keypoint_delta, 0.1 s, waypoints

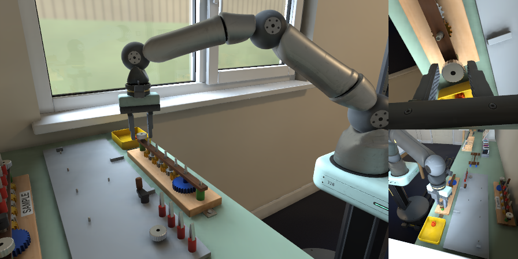R -156 275 740, 0 100 -1, -95 0 -31, 39. Camera 1143, 0 33 94, 100 0 0

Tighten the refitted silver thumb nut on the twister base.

R500501500486500523515500477
